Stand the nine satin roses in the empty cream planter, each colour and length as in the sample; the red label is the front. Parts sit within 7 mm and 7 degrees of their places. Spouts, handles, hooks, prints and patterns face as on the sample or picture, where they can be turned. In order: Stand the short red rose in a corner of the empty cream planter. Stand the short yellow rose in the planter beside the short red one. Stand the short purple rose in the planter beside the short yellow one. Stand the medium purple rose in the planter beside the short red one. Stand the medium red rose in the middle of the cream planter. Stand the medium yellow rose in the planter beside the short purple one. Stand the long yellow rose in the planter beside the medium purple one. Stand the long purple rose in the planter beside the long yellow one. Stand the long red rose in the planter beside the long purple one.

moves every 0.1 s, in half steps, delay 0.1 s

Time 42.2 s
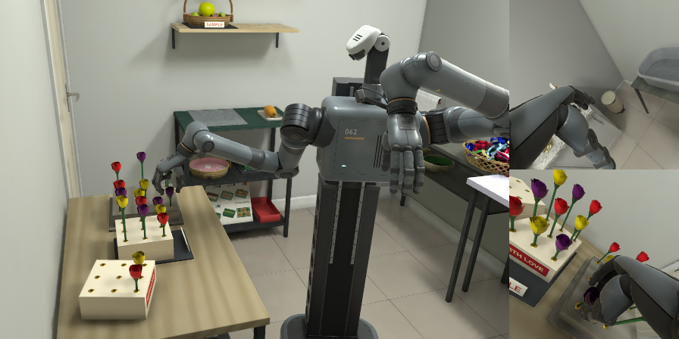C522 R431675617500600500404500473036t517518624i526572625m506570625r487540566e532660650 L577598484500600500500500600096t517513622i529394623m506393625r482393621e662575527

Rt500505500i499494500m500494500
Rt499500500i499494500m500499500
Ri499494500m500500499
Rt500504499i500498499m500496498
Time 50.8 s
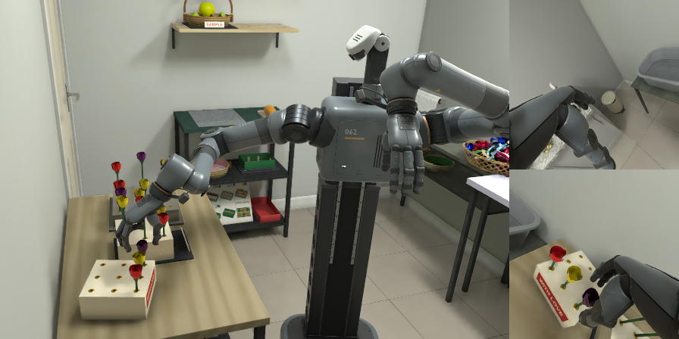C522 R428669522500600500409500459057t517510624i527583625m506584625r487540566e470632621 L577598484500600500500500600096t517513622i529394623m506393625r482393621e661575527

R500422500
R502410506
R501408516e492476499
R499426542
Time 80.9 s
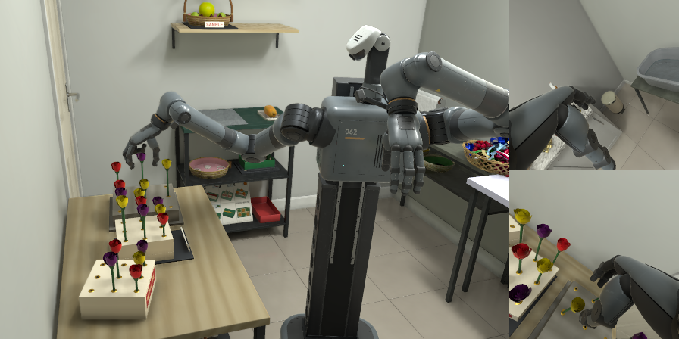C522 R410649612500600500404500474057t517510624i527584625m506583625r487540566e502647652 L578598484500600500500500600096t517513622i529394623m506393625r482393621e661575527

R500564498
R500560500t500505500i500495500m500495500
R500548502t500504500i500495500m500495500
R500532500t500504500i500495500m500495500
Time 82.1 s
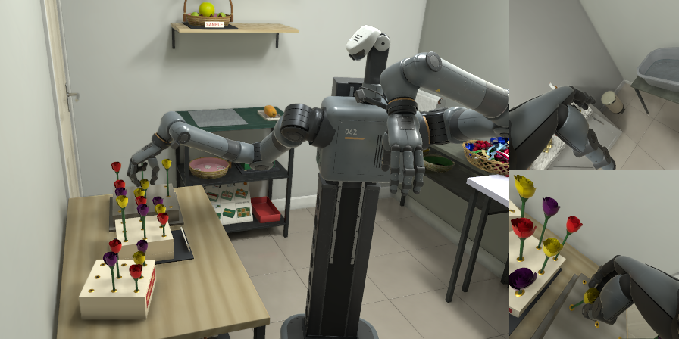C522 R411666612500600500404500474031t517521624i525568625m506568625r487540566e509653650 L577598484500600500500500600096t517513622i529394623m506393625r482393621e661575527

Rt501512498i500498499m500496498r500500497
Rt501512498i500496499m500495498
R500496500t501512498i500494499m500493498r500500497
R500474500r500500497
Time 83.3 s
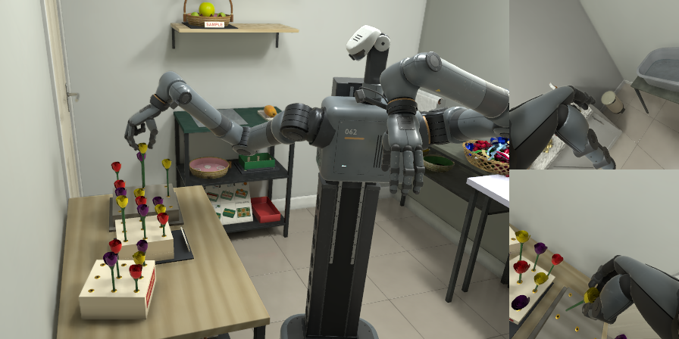C522 R411630611500600500404500474029t517522624i525567625m506567625r487541558e495640652 L577598484500600500500500600096t517513622i529394623m506393625r482393621e661575527

R520438445
R525460424500498500500e467472484
R528478408500496500500
R527488400500496500500
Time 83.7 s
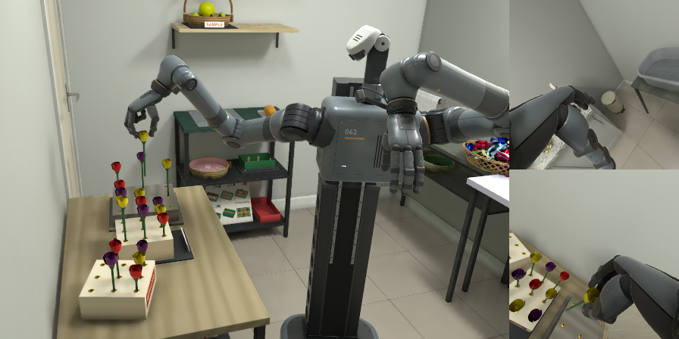C522 R415618597500600500404500472029t517522624i525567625m506567625r487542558e486632649 L578598484500600499500501600096t517513622i529394623m506393625r482393621e661575527

R523494397500494500500t500511498i500496499r500501499
R517498397500492500500t500512498i500495499m500494498
R511498397500492500500
R505496396498494500500t501510498m500495498e463466459
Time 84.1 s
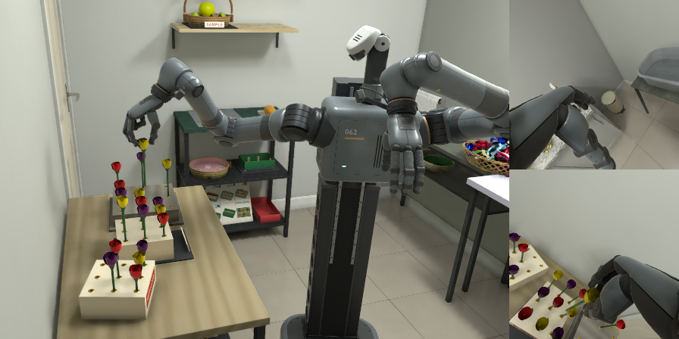C522 R420616575500600501405500467028t516522624i525567625m506567625r486543557e479628641 L578598484500600499500501600096t517513622i529394623m506393625r482393621e661575528

R501496398498494500500t501511498m500494498
R499496398500492500500t502512498
R493496397500492500500
R487498397498494500500
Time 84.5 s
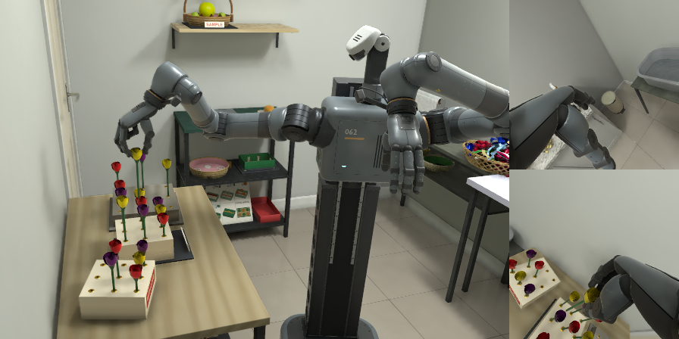C522 R419616552500600501407500462028t517523624i525567625m506568625r486543557e470620631 L577598484500600499500501600096t517513622i529394623m506393625r482393621e661575528

R481502398498494502500e476454444
R479512404e481450451
R478526416
R482550441
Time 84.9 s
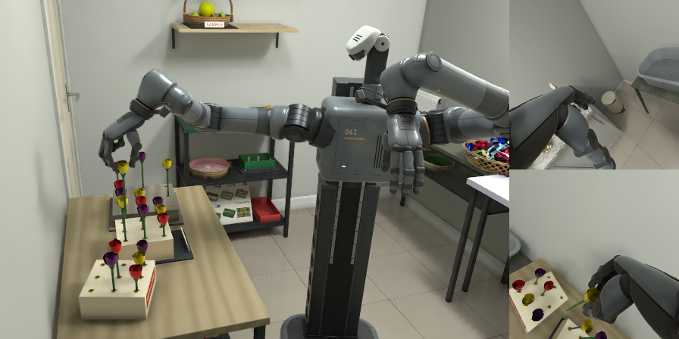C522 R415618530500600501409500459028t517523624i525567625m506568625r486543557e465610618 L578598484500600499500501600096t517513622i529394623m506393625r482393621e661575528

R489572463498498500500
R493590483
R494596496e505522518
R498582500e505514518
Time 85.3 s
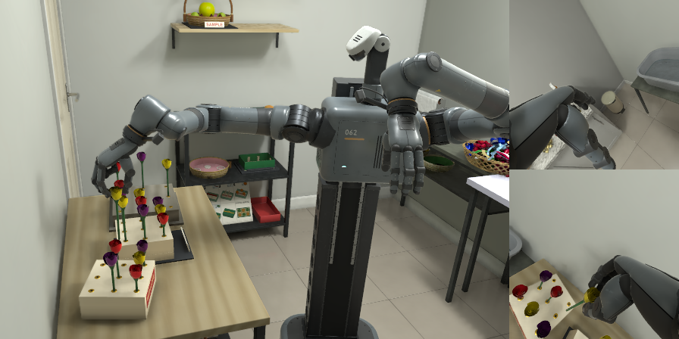C522 R413634522500600501409500459028t517523624i525567625m506568625r486543557e464609615 L577598484500600500500500600096t517513622i529394623m506393625r482393621e661575528

R500560502t500510498
R502530502t500509498m500495499
R502510500t500508498i500496499
R500500500
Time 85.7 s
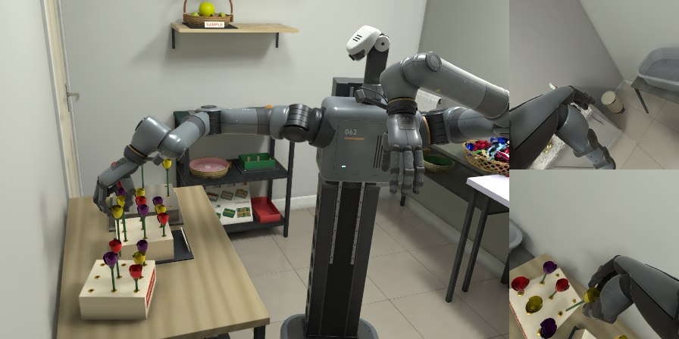C522 R413645522500600500409500458029t516522624i525567625m506568625r486543557e464611618 L577598484500600500500500600096t517513622i529394623m506393625r482393621e661575527

hold
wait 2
R502502500
R504506500
R504508500
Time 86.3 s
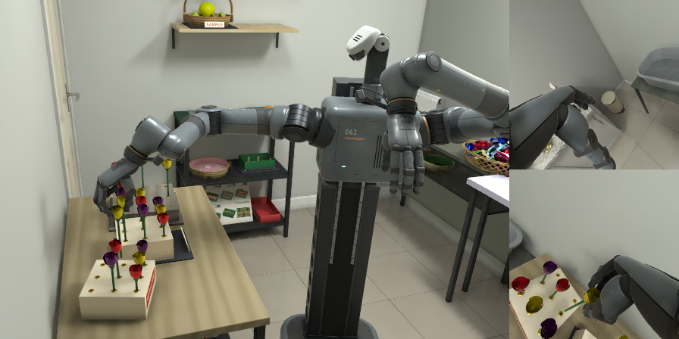C522 R413645522500600500409500458029t516522624i525567625m506567625r486543557e465611618 L577598484500600500500500600096t517513622i529394623m506393625r482393621e661575527

R504510498
R504510498
R504510500
R504510500
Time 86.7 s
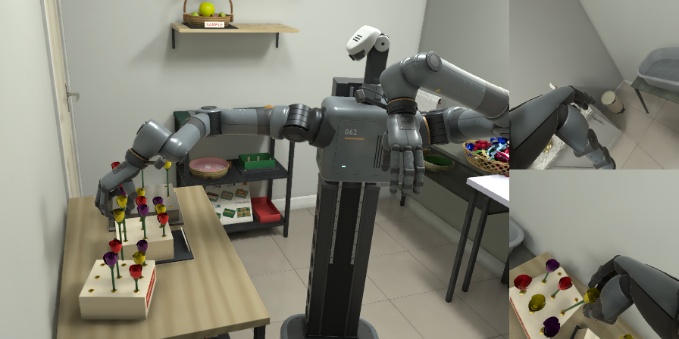C522 R414647522500600500409500458029t516522624i525567625m506567625r486543557e465612618 L577598484500600500500500600096t517513622i529394623m506393625r482393621e661575528

R502510500
R500510500
R500512500
R500512500
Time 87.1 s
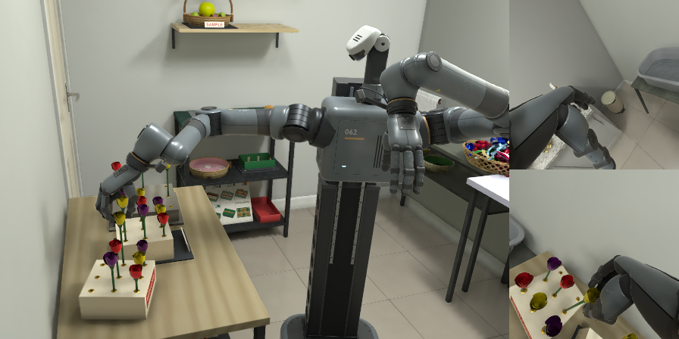C522 R414650522500600500409500458029t516522624i525567625m506567625r486543557e465613618 L577598484500600500500500600096t517513622i529394623m506393625r482393621e661575528

R500510500
R500510502
R500512502
R500512500
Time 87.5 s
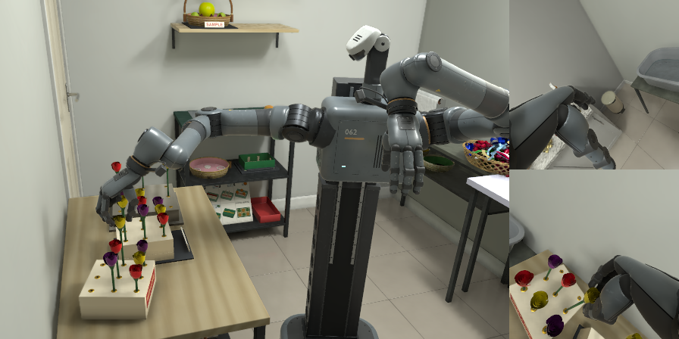C522 R414652522500600500409500458029t516522624i525567625m506567625r486543557e465613619 L577598484500600500500500600096t517513622i529394623m506393625r482393621e661575528

R500510500t502509499
R500510500
R502510500
R502510500
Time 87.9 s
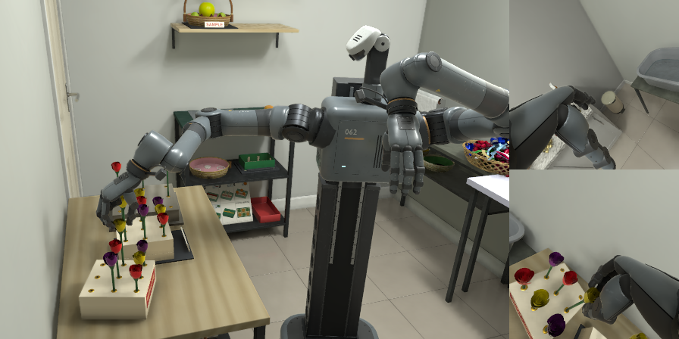C522 R414655522500600500409500458029t517522624i525567625m506567625r486543557e465614619 L577598484500600500500500600096t517513622i529394623m506393625r482393621e661575528

R500512500
R500512500
R500510500
R500510500
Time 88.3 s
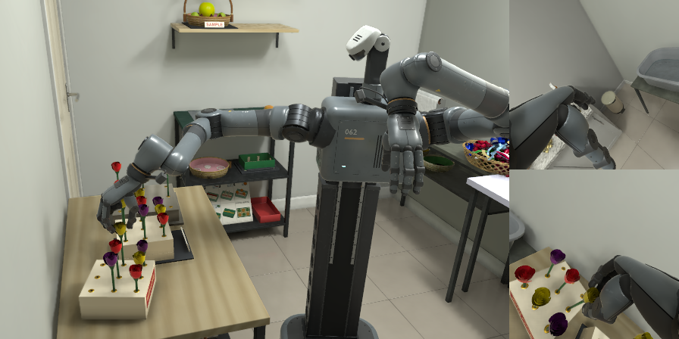C522 R414658522500600500409500458029t517522624i525567625m506567625r486543557e465614619 L577598484500600500500500600096t517513622i529394623m506393625r482393621e661575528

R500510502
R500510500e500492502
R500510500e500492502
R500510500
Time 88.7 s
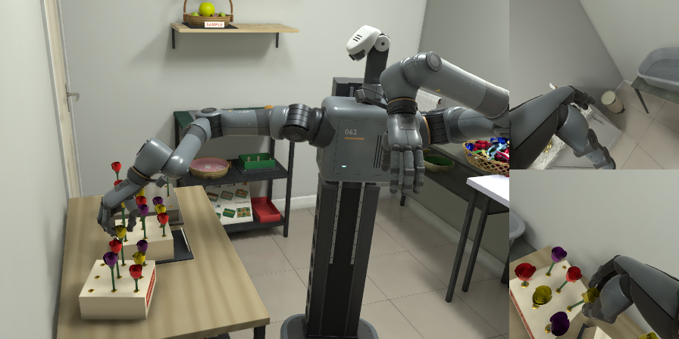C522 R414660522500600500409500458029t517522624i525567625m506567625r486543557e465614619 L577598484500600500500500600096t517513622i529394623m506393625r482393621e661575527

R500512500
R500510500
hold
Rt500509498
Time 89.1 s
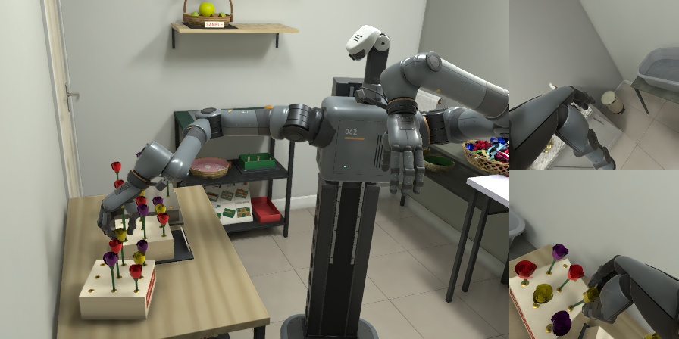C522 R414662522500600500409500458029t517522624i525567625m506567625r486543557e465614619 L577598484500600500500500600096t517513622i529394623m506393625r482393621e661575527

hold
hold
Rt500505499i500498500m500497499
Rt500501500i500499500m500499500
Rt500499500i500501500m500501500
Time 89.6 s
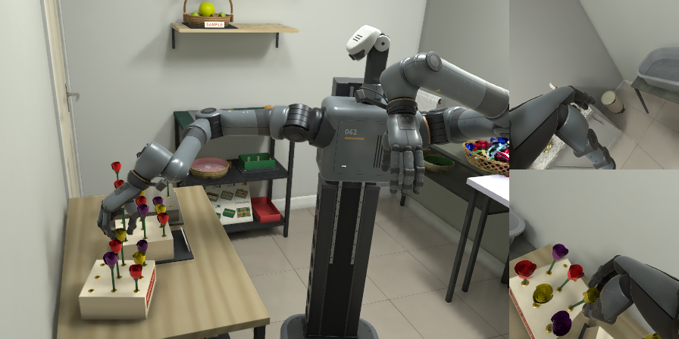C522 R414662522500600500409500458029t517522624i525567625m506567625r486543557e465614619 L577598484500600500500500600096t517513622i529394623m506393625r482393621e661575527

Rt500499500i500502500m500502500
Rt501498500i500503500m500502500
Rt501498500i500503500m500503500
Rt500494500i501508500m500509500r500499503
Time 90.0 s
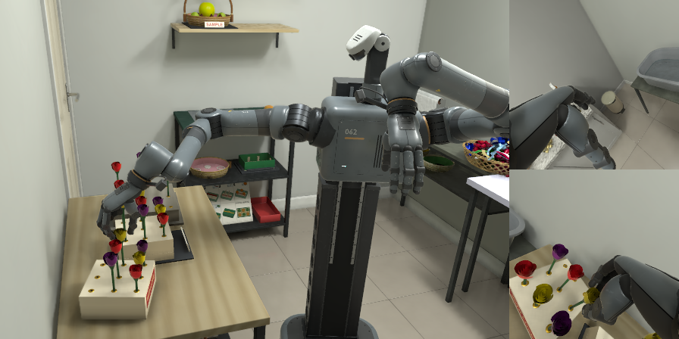C522 R414662522500600500409500458033t517520624i526569625m506569625r486543557e465614619 L577598484500600500500500600096t517513622i529394623m506393625r482393621e661575527

Rt500492500i501510500m500511499r500499505
Rt500495500r500499505
Rr500499505
Rm500501500r500499505
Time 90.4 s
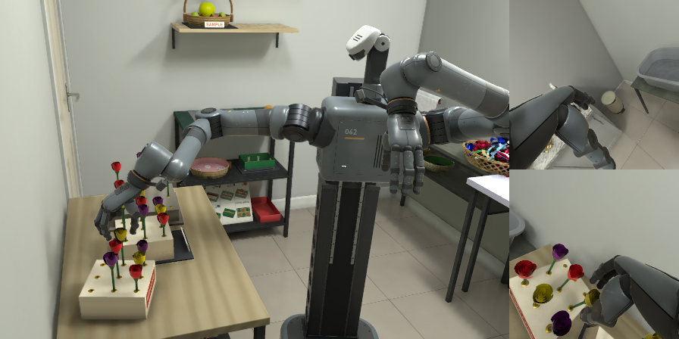C522 R414662522500600500409500458050t517513624i526579625m506580625r487542561e465614619 L577598484500600500500500600096t517513622i529394623m506393625r482393621e661575527

Rr500499504
R500494500
R502478500
R502456500
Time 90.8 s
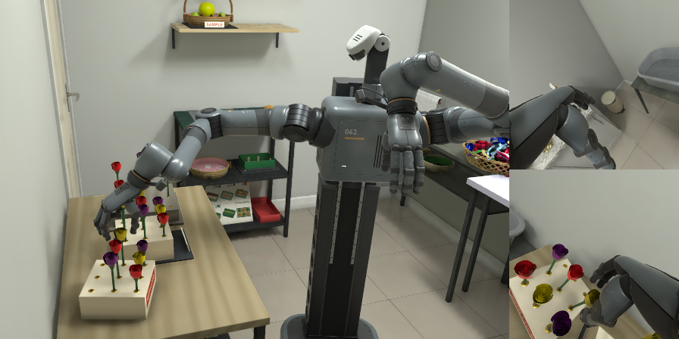C522 R414662522500600500409500458051t517513624i527580625m506581625r487540566e465614619 L577598484500600500500500600096t517513622i529394623m506393625r482393621e661575527

R502432502
R501420510
R504428526
R506450551e510506533
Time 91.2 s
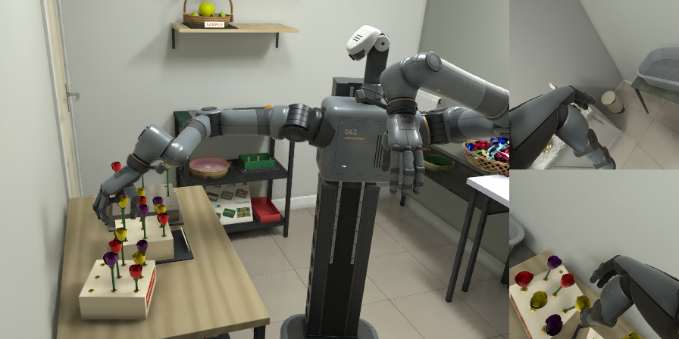C522 R414651522500600500409500458051t517513624i527580625m506581625r487540566e465613619 L577598484500600500500500600096t517513622i529394623m506393625r482393621e661575527

R509472577502502500500
R509490599
R509498607500504500500e541556569
R508504609e548562561
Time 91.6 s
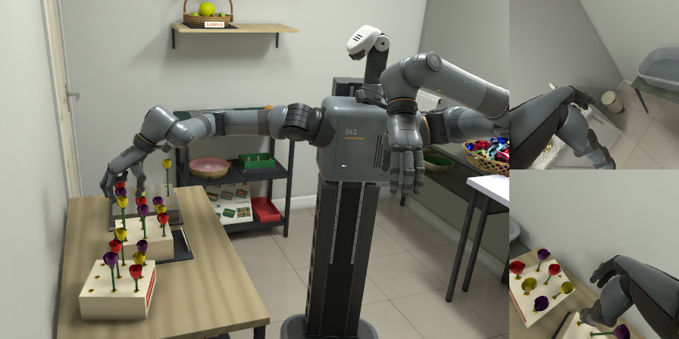C522 R416641539500600500409500459051t517513624i527580625m506581625r487540566e470618630 L577598484500600500500500600096t517513622i529394623m506393625r482393621e662575527

R511506607502504500500e554568554
R511508607502506500500e557560548
R511508607500506498500
R511506607500506498500e561546538
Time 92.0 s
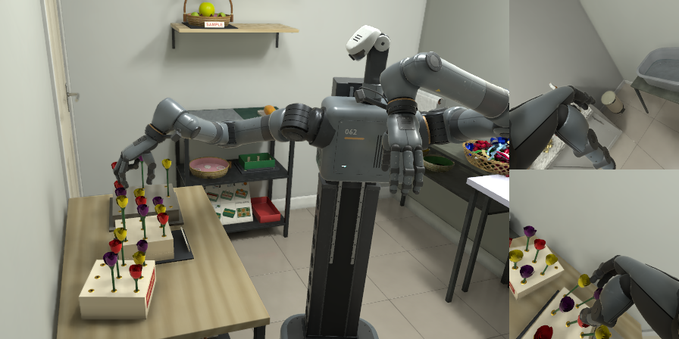C522 R418641560499600500407499462051t517513624i527580625m506581625r487540566e481632643 L577598484500600500500500600096t517513622i529394623m506393625r482393621e661575527

R511506607502506500500e562546530
R511508607502506500500
R509508607500506498500e562528530
R509506607500506498500e557536514
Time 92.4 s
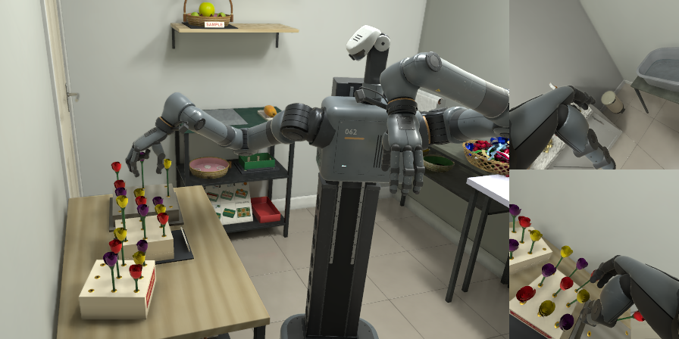C522 R421643586499600500406499467051t517513624i527580625m506581625r487540566e496641652 L577598484500600500500500600096t517513622i529394623m506393625r482393621e661575527

R511506605e555530512
R511506605502504500500e557512522
R509506607502506500500
R508506609e547510513
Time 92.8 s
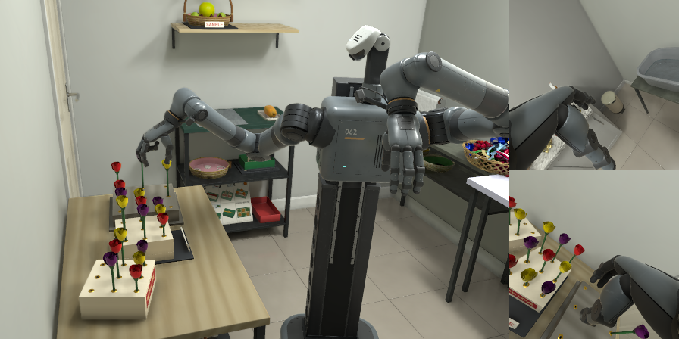C522 R423644607499600500405499470051t517513624i527580625m506581625r487540566e509647656 L577598484500600500500500600096t517513622i529394623m506393625r482393621e661575527

R509506607500504500500e536522497
R509510595e532518496
R507518571e526512498
R503518546e514512495
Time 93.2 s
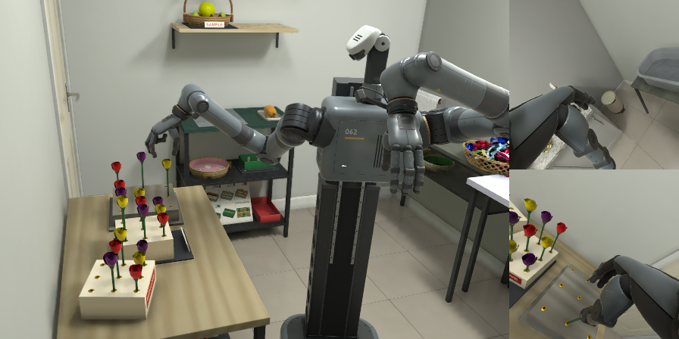C522 R425646632499600500404499473051t517513624i527580625m506581625r487540566e518650657 L578598484500600500500500600096t517513622i529394623m506393625r482393621e661575527

R501510520e502510494
hold
hold
hold
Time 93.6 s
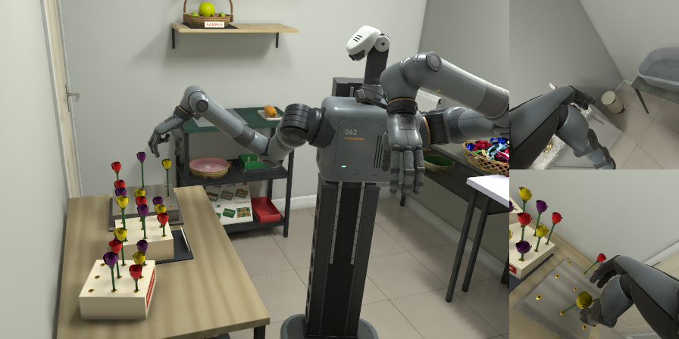C522 R426649639499600500404500473051t517513624i527580625m506581625r487540566e520652656 L578598484500600500500500600096t517513622i529394623m506393625r482393621e661575528

hold
R502520500t500502500i500498500m500498500
R502538500t500505500i500495500m500495500
R500540500m500495500
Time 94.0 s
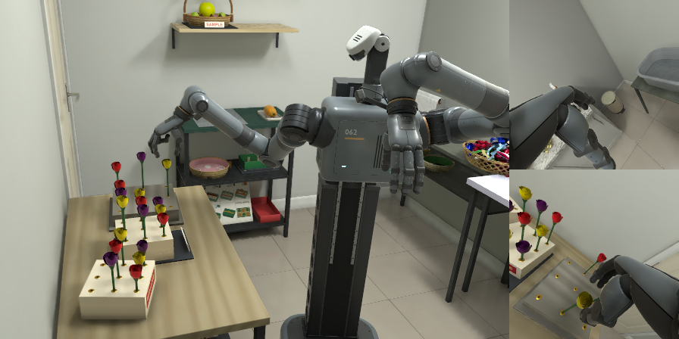C522 R426650639500600500404500473050t517513624i527580625m506581625r487540566e521653656 L578598484500600500500500600096t517513622i529394623m506393625r482393621e661575528

R500530500t500505500i499495500m500495500
R500518498t500504500i499494500m500495500
Rt499504500i499494500m500495500
Rt499504500i499494500m500495500
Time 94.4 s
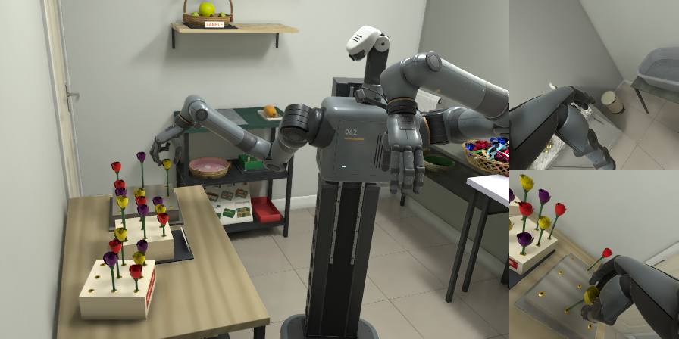C522 R426657638500600500404500473038t517519624i526573625m506574625r487540566e523655654 L577598484500600500500500600096t517513622i529394623m506393625r482393621e661575528

Rt500504500i499494500m500495500
Rt500505500i499494500m500495500
Rt501500500i500499500m500495500
Rt501504499i500497499m500499499
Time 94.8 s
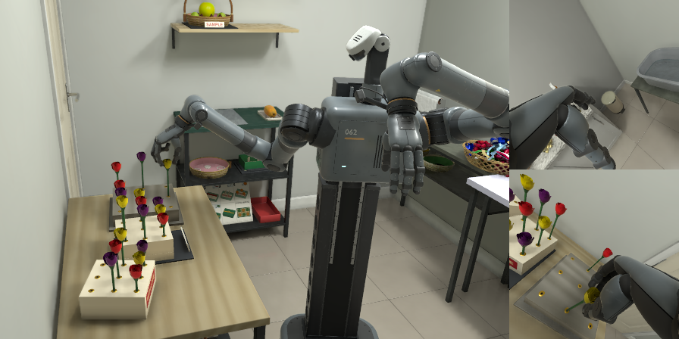C522 R426657638500600500404500473030t516521624i525567625m506568625r487540566e523655654 L577598484500600500500500600096t517513622i529394623m506393625r482393621e661575528

Rt501509498i500496499m500498499r500500498
Rt501514497i500494498m500497498r500500497
hold
R500494500i499493498m500495498r500500497
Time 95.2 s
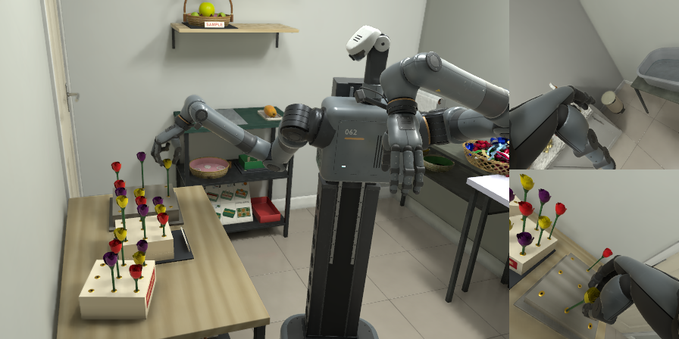C522 R426657638500600500404500473029t517522624i525567625m506568625r487540565e523655654 L577598484500600500500500600096t517513622i529394623m506393625r482393621e661575528

R500474500r500500497
R500448500
R502422500r500500497
R502404500498500498500
